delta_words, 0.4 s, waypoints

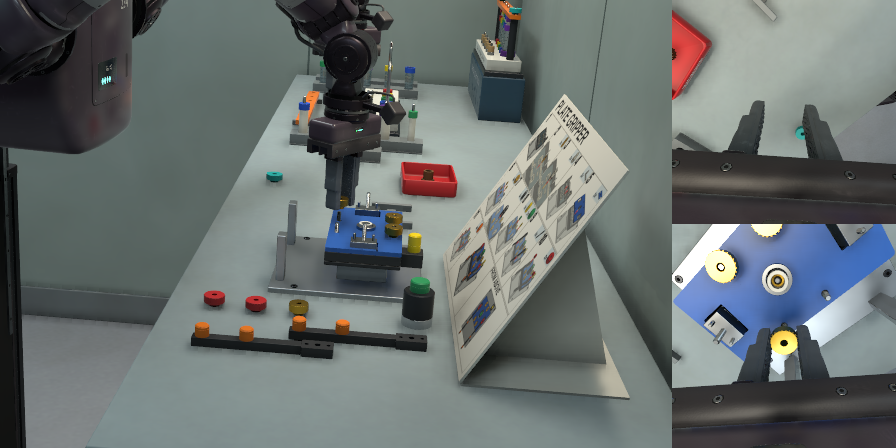R 33 426 1398, -1 100 0, -64 -1 -77, 23. L 35 343 1728, 0 100 0, -83 0 -56, 36. Base. Camera 525, 2 32 95, 100 -6 0

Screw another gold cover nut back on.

R right 1 down 9 near 1 tipaway 0 close 23 L right 0
